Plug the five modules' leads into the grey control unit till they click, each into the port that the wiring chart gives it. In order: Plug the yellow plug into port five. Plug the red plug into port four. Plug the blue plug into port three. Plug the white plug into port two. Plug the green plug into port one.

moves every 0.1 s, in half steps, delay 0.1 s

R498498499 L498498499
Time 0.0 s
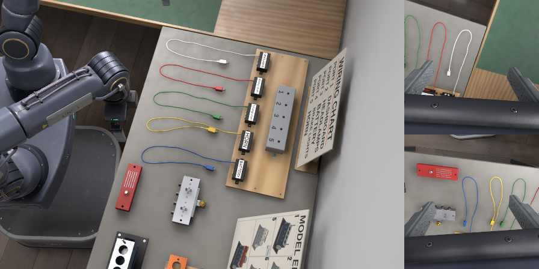C568 R449791382500600500502500600110e390718332 L474786479500600500503500600110e396723475

B504500494
B514498479
B526496461
B536495447
B537495444
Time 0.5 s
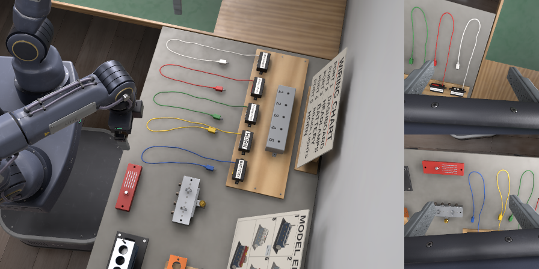C568 R454791374500600500509500600110e392718330 L487786468500600500510500599110e406723472

B534495448
B524496463
B512498483
hold
hold
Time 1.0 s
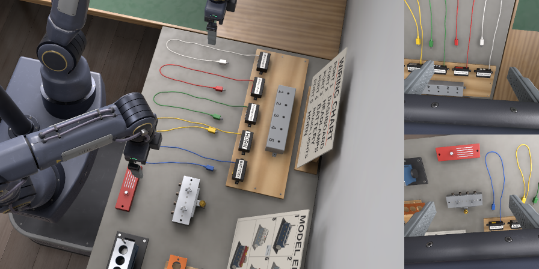C568 R463791358500600500522500597110e395718322 L508786448500600500523500597110e430723461

hold
hold
hold
hold
hold
R481498481 L493502472497502490460
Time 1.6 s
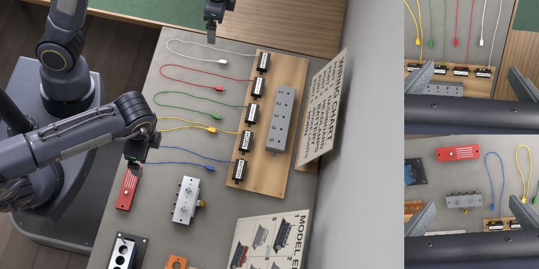C568 R463791359500600500522500598110e395718322 L508786448500600500523500597110e430723461

R464496461 L490506443494502478460
R445494440 L483516411492504467460
R436494431 L483528398488506462500
R433494426 L483544398488506462500
R431494425 L483554401488506462500
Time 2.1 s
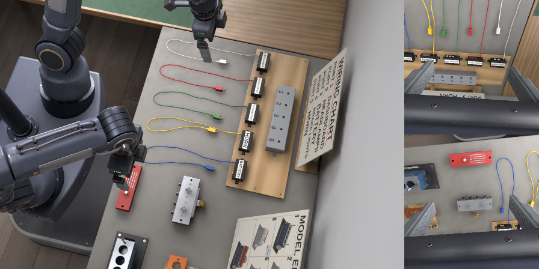C568 R454791348500600500522500598110e384718316 L505790433519598495526500597110e421720462

R433494426 L485564409489504465500
R433494426 L487570413489504467500
R430494426 L487578419491504469460
R433494429 L487578426491504471460
R443496439 L487570436493504482460
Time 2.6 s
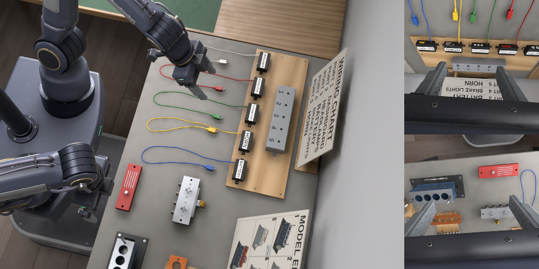C568 R437789329500600500522500598110e361722309 L502807410548587486529500596070e420719461

R457496454 L488554452496504492460
R474496474 L493532475500502497460
L498512493500500500461
hold
hold
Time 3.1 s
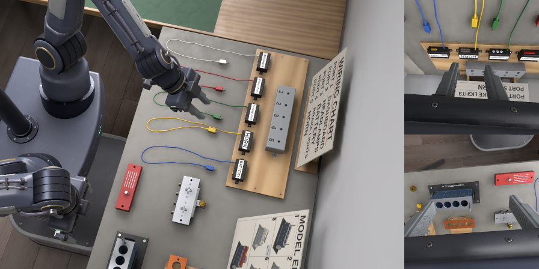C568 R427789318500600500522500598110e350726308 L500819399554582482531500595030e427720453

R499500502
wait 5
R497498500
hold
hold
R499498502
hold
hold
R499508502e500510497 L497506500e496506495
R497522500e500524497 L497522500e496522495
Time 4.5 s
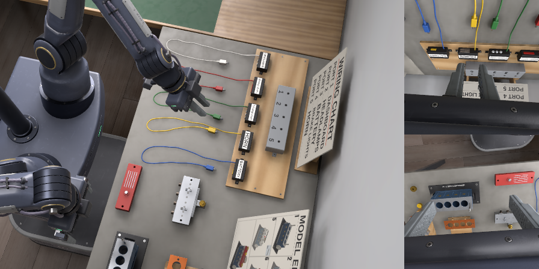C568 R427789318500600499522501597110e350725308 L501819399554582482531500595020e427720453

R497538500e498538499 L497538500e500538497
R497550500e500544500 L499550502e505546496
R499552502e500544500 L499552502e506546495
R499548502e500542500 L499548502e504544495
R499542502e500544500 L499544502e501544498
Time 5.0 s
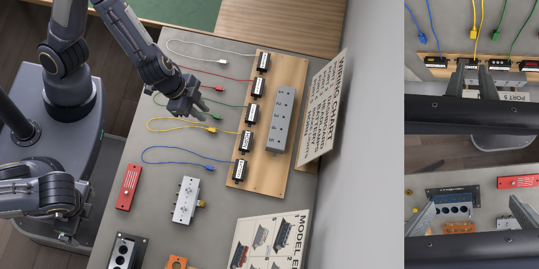C568 R427799318500600499522501598110e350734308 L500829399554582482531500595020e428728452

R499540502e500544500 L498540499e500544500
R500540500e500544500 L498540499e500544500
R498542499e500544500 L499542502e500544500
R497536500e500544500 L499536502e498542503
R499524502e498540499 L499524502e492538507
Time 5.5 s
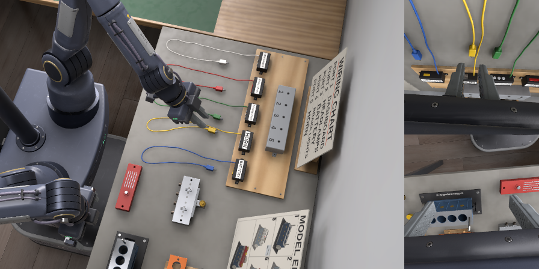C568 R427810318500600499522501597110e350746308 L500840399554582482531500595020e428740451

Le494520505
hold
R497500500
R497502500
hold
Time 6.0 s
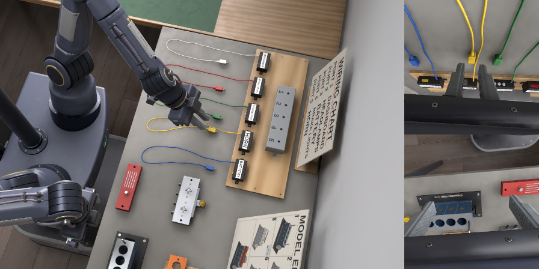C568 R427813318500600499522501597110e350750308 L501843399554582482531500595020e427744452

L501504498
L511518495
L518528493501500498500
L520530493
L516524495
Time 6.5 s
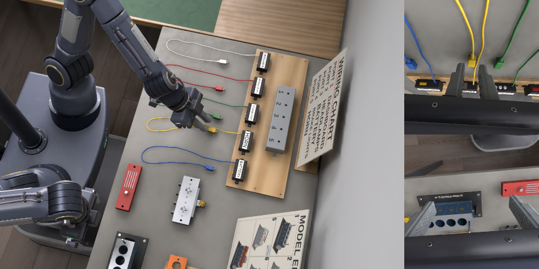C568 R427813318500600499522501597110e350750308 L503847399554582482531500595020e430745449

L512520497
L508512499
L503504500
hold
hold
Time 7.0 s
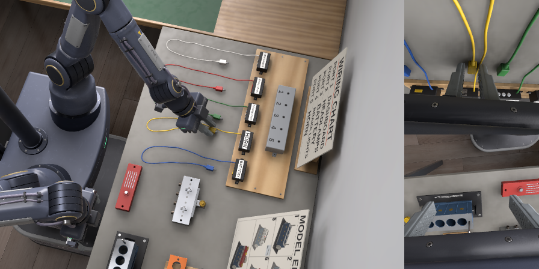C568 R427813318500600499522501597110e350750308 L506851397555582483531499595020e435746445

L499498502500500500480
hold
hold
hold
hold
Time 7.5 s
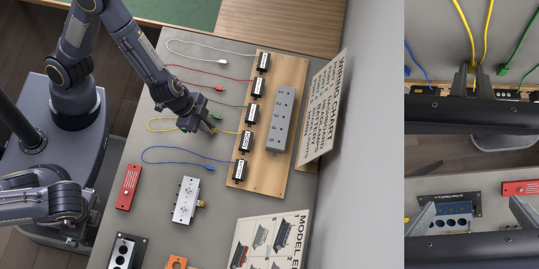C568 R427813318500600499522501597110e350750308 L506851398555582483531499595012e435746445

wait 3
L503474500495494504500
L508448499487484511500
L517434497473468523500e494506552
L525434493462456534500
L534436490457448543500
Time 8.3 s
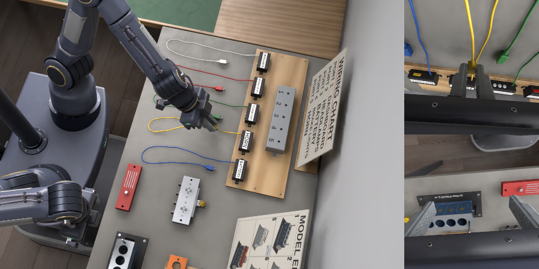C568 R427813318500600499522501597110e350750308 L508843397550584481519510598012e433746452

L542438486454446543500
L549448484455446541500
L556450484455444541500
L559458484455446541500
L563462484455446541500
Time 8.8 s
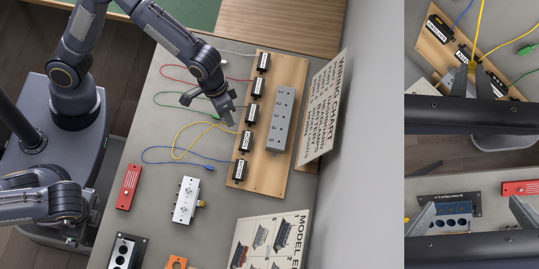C568 R427813318500600499522501597110e350750308 L520828394530589466463544582012e440751455

L565470486455444541500
L563478484456446540500
L565486483456444540500
L563494484456446540500
L558504485455444541500
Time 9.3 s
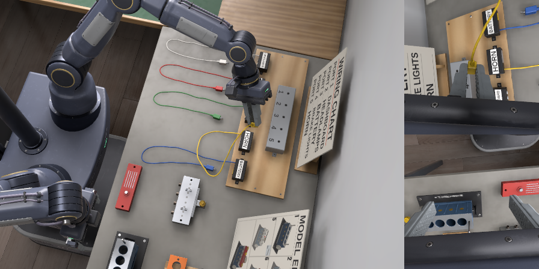C568 R427813318500600499522501597110e350751308 L536821390521580443416544532012e454759453

L557514487455444541500
L548524488455444541500
L543534489457446538500
L531544491467460528500
L522548494480476517500
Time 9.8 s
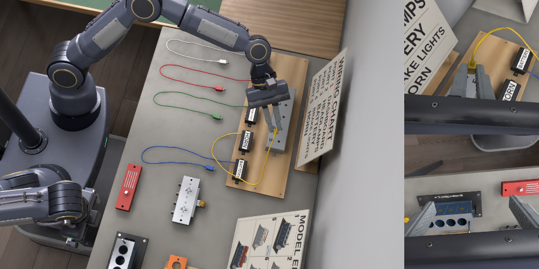C568 R427813318500600499522501597110e350751308 L550826386527562426404511474012e463769454

L513532499490488507500
L503510500
hold
hold
hold
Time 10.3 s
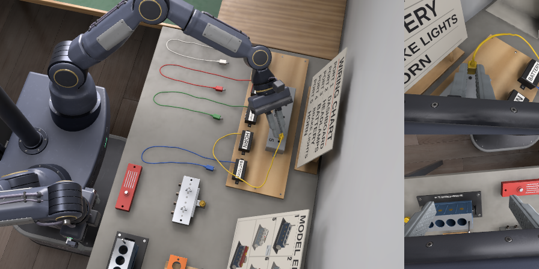C568 R427813318500600499522501597110e350751308 L554833386531557424407500463012e466773456

hold
L497500500
L497510500
L499520502
L499524502
L499518502
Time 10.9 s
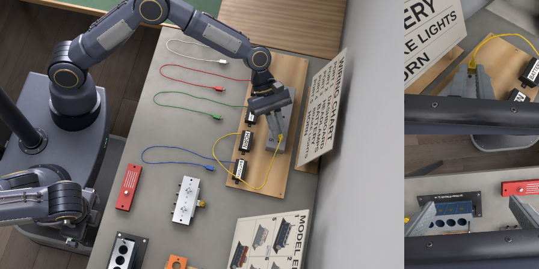C568 R427813318500600499522501597110e350751308 L554835386531557424407501463012e467774456

L497516500
L497516500
L497520500
L499524502e508514506
Le506514505
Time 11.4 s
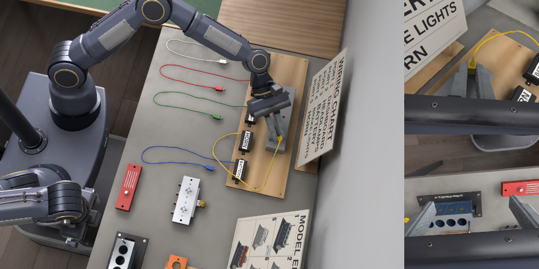C568 R427813318500600499522501597110e350750308 L554838386531556423407501463012e468775457

hold
L497512500
hold
L497510500
L497504500
L497498500
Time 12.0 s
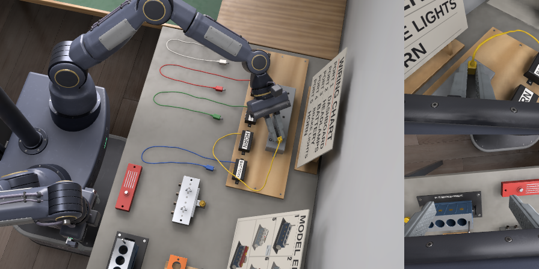C568 R427813318500600499522501597110e350751308 L554840386531556423407501463012e468777458

hold
L497496500
hold
hold
L497496500500500500510
L497496500500500500508
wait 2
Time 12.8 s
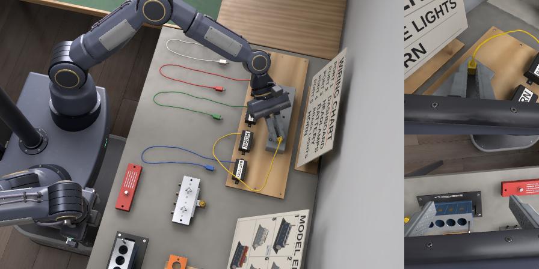C568 R427813318500600499522501597110e350751308 L554840386531557424407501463012e468776457

hold
hold
L493488510
L483462527
L468446544509512491500
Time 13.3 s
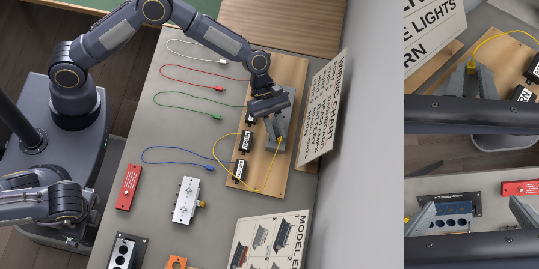C568 R427813318500600499522501597110e350751308 L553839386531557424407501463020e468775458

L455444554528532476500
L446458557543548465500
L439464560550554459500
L434474560548554461500
L426480565550556459500
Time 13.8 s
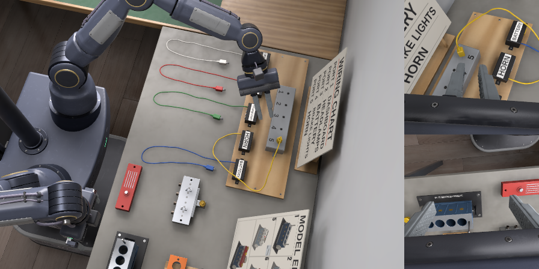C568 R427813318500600499522501597110e350751308 L542827399524569432404527493020e456764461

L422488567551558461500
L423496565551556461500
L426504565551556461500
L428510561548554461500
L429516560548556461500
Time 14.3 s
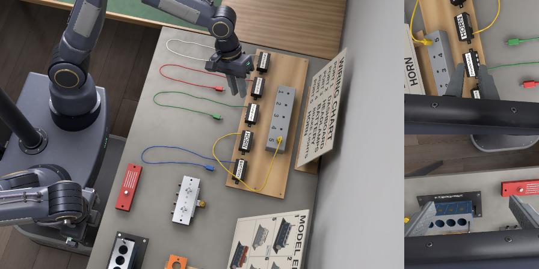C568 R427813318500600499522501597110e350751308 L523825415524586456430547553020e437752464

L434522556550556459500
L445528549548554461500
L453534545550554462500
L463538537548552461500
L476542529548552461500
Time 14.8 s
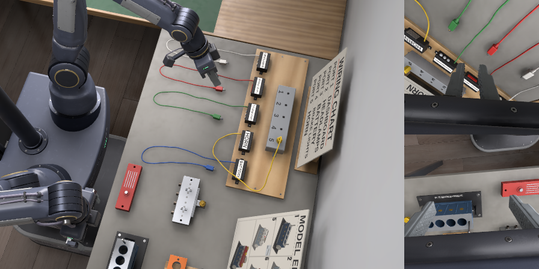C568 R427813318500600499522501597110e350751308 L508831429540589480483529594020e418746466

L490546520541546468500
L507550510525530479500
L514544505513514489500
L508524503505504496500
hold
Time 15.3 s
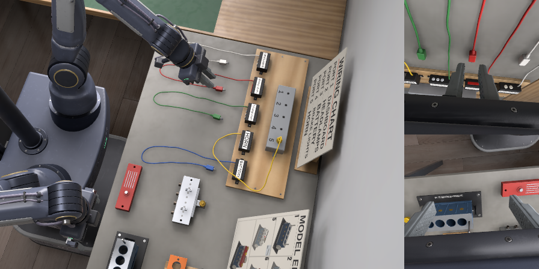C568 R427813318500600499522501597110e350751308 L507843434556582489519501598020e418746466

L497498500
L498498499500500500500
L504506498
L512518497500502500500
L520528497
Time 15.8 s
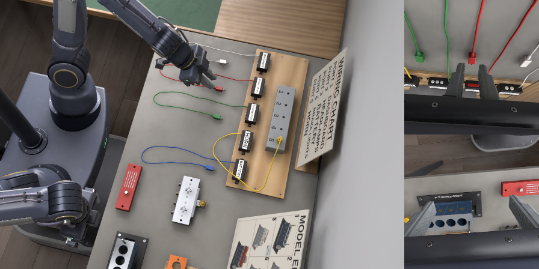C568 R427813318500600499522501597110e350751308 L507844434556582489519500598020e420746465

L520530497
L517522497
L511516498
L506510499
hold
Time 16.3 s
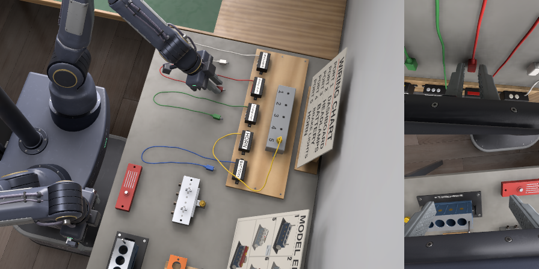C568 R427813318500600499522501597110e350751308 L512851433556582489520500598020e428748464

hold
hold
L500498500500500500480
hold
hold
